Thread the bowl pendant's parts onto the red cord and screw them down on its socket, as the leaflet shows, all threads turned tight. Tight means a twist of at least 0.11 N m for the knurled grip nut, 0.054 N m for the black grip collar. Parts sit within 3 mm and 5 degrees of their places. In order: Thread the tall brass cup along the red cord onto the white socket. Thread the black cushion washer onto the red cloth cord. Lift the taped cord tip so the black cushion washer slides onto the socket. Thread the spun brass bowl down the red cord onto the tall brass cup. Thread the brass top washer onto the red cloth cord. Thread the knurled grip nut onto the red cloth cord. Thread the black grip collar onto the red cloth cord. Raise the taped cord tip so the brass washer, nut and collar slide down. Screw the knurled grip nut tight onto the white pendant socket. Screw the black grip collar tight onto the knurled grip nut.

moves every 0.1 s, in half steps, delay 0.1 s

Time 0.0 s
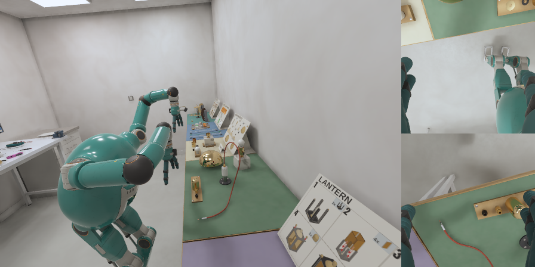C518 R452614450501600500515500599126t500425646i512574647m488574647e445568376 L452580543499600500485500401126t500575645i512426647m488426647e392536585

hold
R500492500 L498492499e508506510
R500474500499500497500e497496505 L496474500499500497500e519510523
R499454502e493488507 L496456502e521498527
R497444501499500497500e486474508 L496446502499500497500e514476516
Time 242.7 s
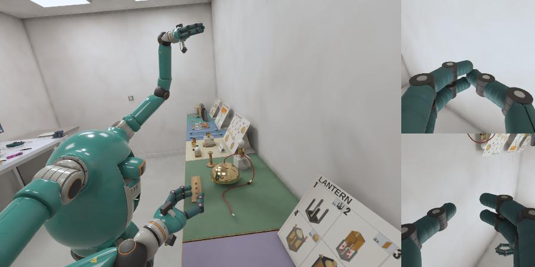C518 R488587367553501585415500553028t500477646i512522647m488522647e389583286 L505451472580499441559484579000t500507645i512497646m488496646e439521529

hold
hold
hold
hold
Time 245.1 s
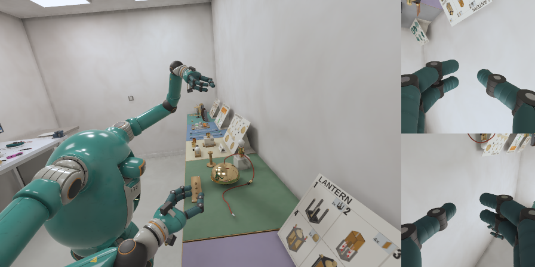C518 R488587367553501585415500553028t500477646i512522647m488522647e389583286 L508515447561542432576493564022t500520646i512481646m488481647e447543534

L508594470511508517500
L508594472509508517500
L510594475509506517500
L511596477515506515500
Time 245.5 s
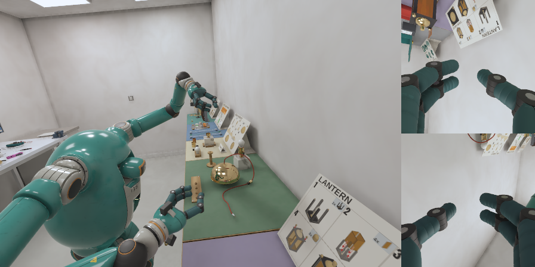C518 R488587367553501585415500553028t500477646i512522647m488522647e389583286 L509536440551554433580498559022t500520646i512481646m488481647e450550532

L511596479521508513500
L511598481523508513500
L511598483523506511500
L513600485523506511500
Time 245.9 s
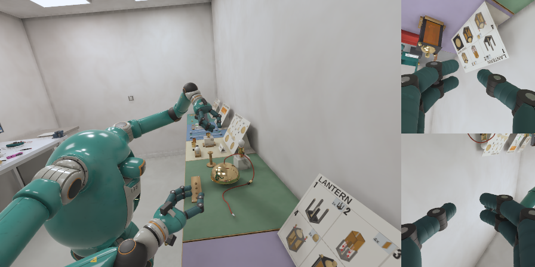C518 R488587367553501585415500553028t500477646i512522647m488522647e389583286 L511557436541568439584499555022t500520646i512481646m488481647e454555528

L513600487523506513500
L515602489523506513500
L515602489523506511500
L515602491523506511500
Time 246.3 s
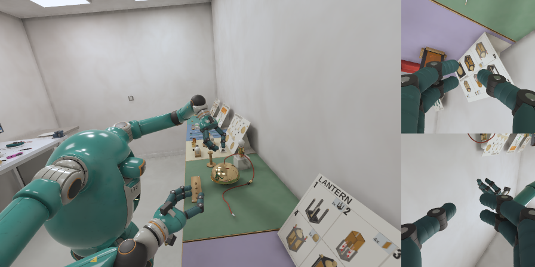C518 R488587367553501585415500553028t500477646i512522647m488522647e389583286 L514580433531581450586498550022t500520646i512481646m488481647e458560521

L515600491523506513500
L513600489523506513500
L513600489521506511500
L515604489523506511500
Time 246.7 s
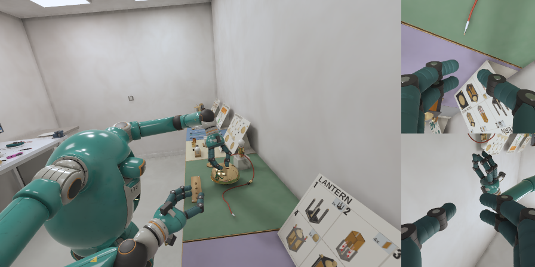C518 R488587367553501585415500553028t500477646i512522647m488522647e389583286 L516602431521591464589498546022t500520646i512481646m488481647e462566512

L515602491523506511500
L515602489523506511500
L515602489523506511500
L513604489523506511500
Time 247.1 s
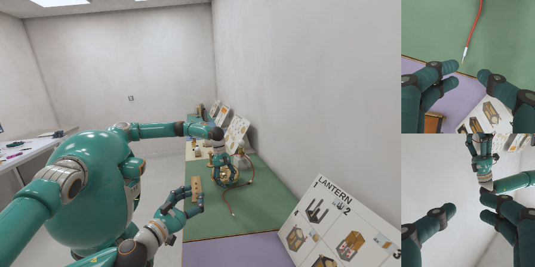C518 R488587367553501585415500553028t500477646i512522647m488522647e389583286 L519625429510597479591499541022t500520646i512481646m488481647e465573499

L513596491521506511500
L508558494514504507500
hold
hold
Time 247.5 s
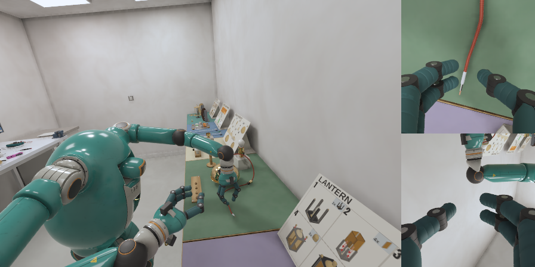C518 R488587367553501585415500553028t500477646i512522647m488522647e389583286 L521644427501600494593501537022t500520646i512481646m488481647e465579481

L500500500
L500502498498500500500
L500506496488506497500
L500512496478512493500
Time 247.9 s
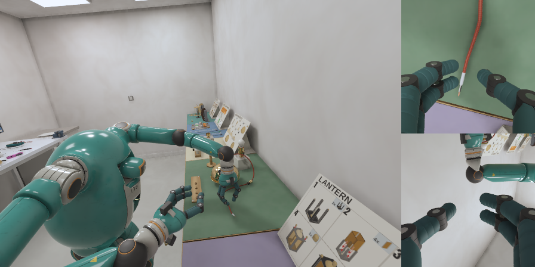C518 R488587367553501585415500553028t500477646i512522647m488522647e389583286 L522644427502600494593501537022t500520646i512481646m488481647e465579481

L500514500472512492500
L500514498470512492500
L502514496473514490500
L500516494473514490500
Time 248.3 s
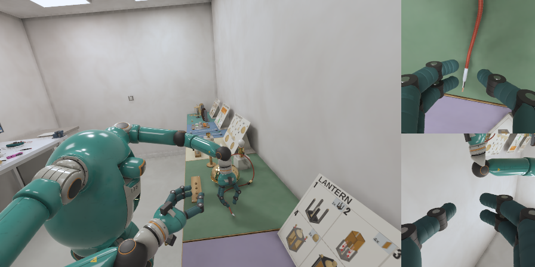C518 R488587367553501585415500553028t500477646i512522647m488522647e389583286 L522647426506597474596502528022t500520646i512481646m488481647e464584493

L500520494472514492500
L502524494474512492500
L503528488484508495500
L503532484
